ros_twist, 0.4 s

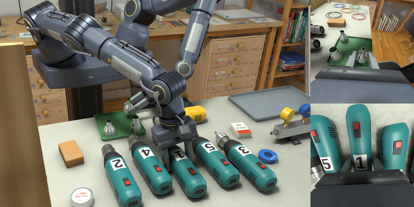R 717 -39 26, 14 12 -98, -16 -98 -14, 55. L 413 -29 44, -15 -85 -50, -99 17 0, 35. Camera 1245 -460 574, -74 47 -48, 52 85 4

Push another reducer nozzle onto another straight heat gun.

right_twist: {linear: {x: 0.000, y: 0.000, z: 0.000}, angular: {x: 0.00, y: 0.00, z: 0.00}}
right_gripper: {position: 0.040}
left_twist: {linear: {x: 0.045, y: -0.007, z: 0.114}, angular: {x: 0.27, y: -0.45, z: -0.40}}
left_gripper: {position: 0.020}
